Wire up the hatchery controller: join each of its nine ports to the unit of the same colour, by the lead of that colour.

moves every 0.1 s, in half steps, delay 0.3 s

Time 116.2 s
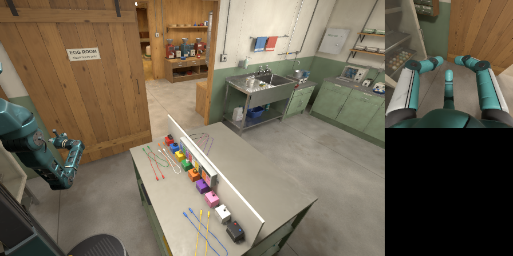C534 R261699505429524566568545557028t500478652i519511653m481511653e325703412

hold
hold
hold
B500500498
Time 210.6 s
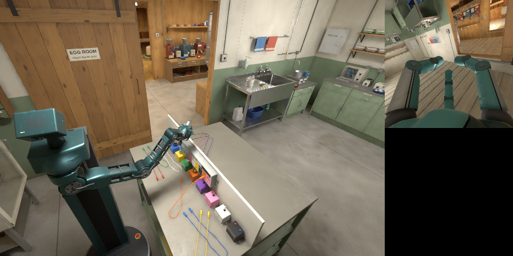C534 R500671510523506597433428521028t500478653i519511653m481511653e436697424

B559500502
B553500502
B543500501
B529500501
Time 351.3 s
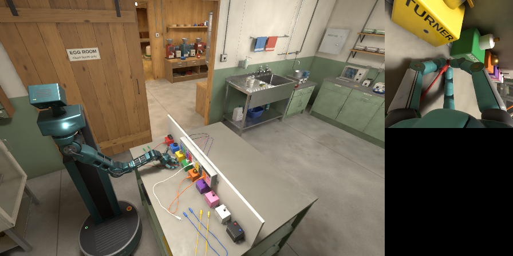C534 R476765508582557501530459414011t500485652i510506650m488507652e375737467

R500466500
R501454498500498500500
R504448493500494500500
R506452484500488500500
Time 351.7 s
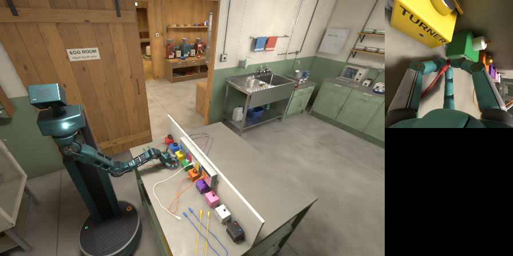C534 R476759508582557501530459414011t500485652i510506650m488507652e376737467

R512464471500480500500
R515478460500472500500
R519486453500466500500
R520490449500462500500
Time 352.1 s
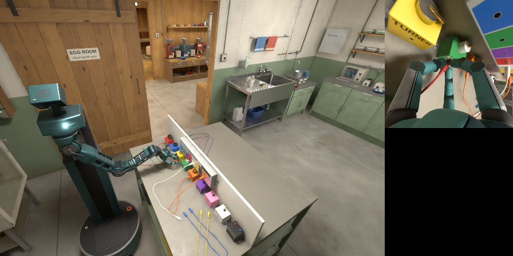C534 R478750505582557509538459417011t500485652i510506650m488507652e380735465

R520492449500464503500
R519492453502468501500
R513494466500474500500
R508496478500482500500
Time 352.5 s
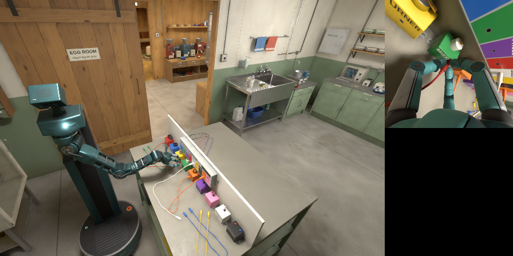C534 R482747495576557529558459429011t500485652i510506650m488507652e387731457

hold
R503498497
R500500500
hold
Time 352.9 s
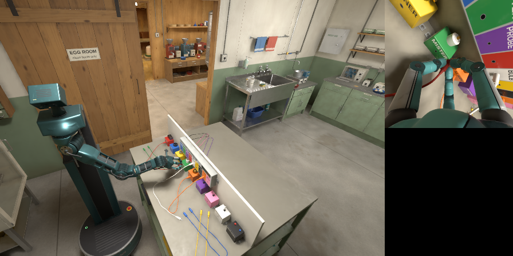C534 R484746490572557540567459438011t500485652i510506650m488507652e392727452

hold
R506502505
R513504509
R524506512
R531506516498500499500m503497498
R531508516
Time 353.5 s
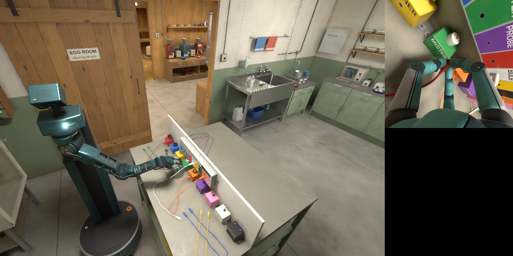C534 R484746491572557540567459438011t500485652i510506650m488507652e392726452

R525510514m503497498
R515508507m502497498
R507506504m502497498
R502508501m502497498
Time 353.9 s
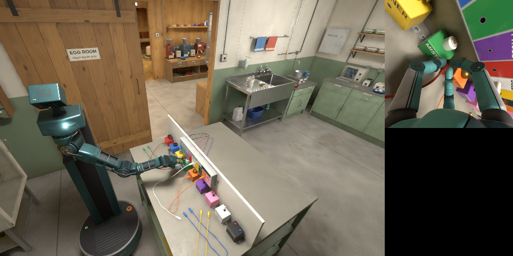C534 R491748494572557539567459438011t500485652i510506650m488507652e397720455

R500508500m502497499
R500510500m502497499
R500508500m502497499
Rm503496499
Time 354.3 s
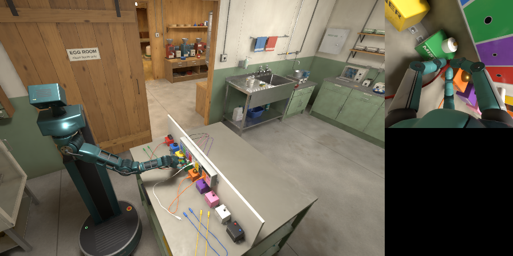C534 R492750495572557539567459438011t500485652i510506650m488507651e398720455

R500506500t500501500m503496498
Rm503496498
R498506499m502497499
R497508497m501499500
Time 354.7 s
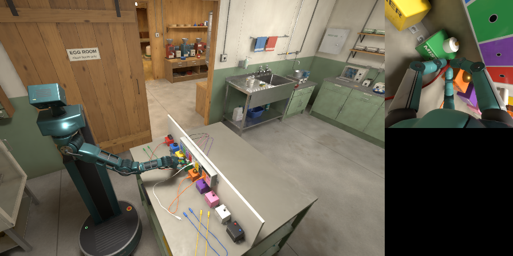C534 R492751495572557539567459438010t500486651i510506650m487507652e397720455

R494512498t500499500m499500500
R491514495t500498500i501501500
R491518495
R491518495t500499500
